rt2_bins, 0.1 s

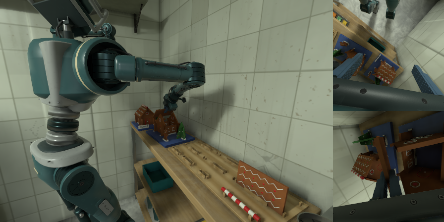R 563 -51 164, 26 66 -70, -25 -66 -71, 7. L 309 159 446, 0 0 -100, 0 100 0, 110. Base. Camera -226 -685 385, 77 60 -22, 62 -79 0

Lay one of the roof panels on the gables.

0 128 128 128 128 128 128 255 128 128 128 128 128 128 0 128 128 128
